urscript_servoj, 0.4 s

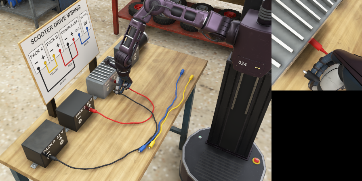R joints -39 119 -18 90 -57 38 -7, 361 -524 43, 57 -6 -82, -82 -1 -57, 12, tips 12 27 104, 20 51 105, 5 51 105, -9 36 47, -18 35 43. Torso joints 659. Base. Camera 1261 105 1072, -63 -37 -68, -50 86 0
servoj([-0.6807, 2.0843, -0.3058, 1.5787, -0.9871, 0.6559, -0.1271])
rq_move(218)
set_thumb([0.012, 0.027, 0.104])
set_index([0.020, 0.051, 0.105])
set_middle([0.005, 0.051, 0.105])
set_ring([-0.009, 0.036, 0.047])
set_little([-0.018, 0.035, 0.043])
set_torso([0.659])
set_base([0.000, 0.000, 0.0000])

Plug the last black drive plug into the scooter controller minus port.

servoj([-0.6977, 2.0248, -0.2607, 1.4602, -0.9605, 0.7338, -0.2185])
rq_move(255)
set_thumb([0.014, 0.037, 0.101])
set_index([0.019, 0.047, 0.103])
set_middle([0.005, 0.047, 0.103])
set_little([-0.018, 0.034, 0.043])
